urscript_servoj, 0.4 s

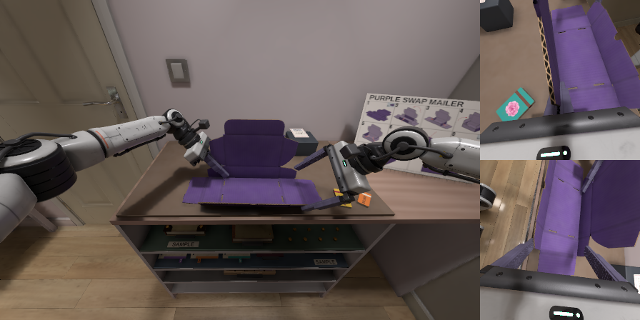R joints 100 62 -102 106 -76 51 -57, 525 -186 70, 32 50 -80, 93 0 37, 128. L joints 90 22 -99 48 -49 70 -73, 620 73 34, 0 -60 -80, -100 1 0, 2. Torso joints 250. Base. Camera 156 2 435, 81 2 -59, 3 -100 0
servoj([1.7376, 1.0826, -1.7719, 1.8452, -1.3181, 0.8850, -0.9989]) # right
rq_move(0) # right
servoj([1.5724, 0.3850, -1.7202, 0.8413, -0.8564, 1.2198, -1.2774]) # left
rq_move(250) # left
set_torso([0.250])
set_base([0.000, 0.000, 0.0000])

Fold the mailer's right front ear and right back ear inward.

servoj([1.6898, 0.9816, -1.7474, 1.6645, -1.2495, 0.9095, -1.0962]) # right
servoj([1.5637, 0.3757, -1.7272, 0.8331, -0.8621, 1.2241, -1.2817]) # left
rq_move(255) # left
set_base([0.000, 0.000, -0.0003])
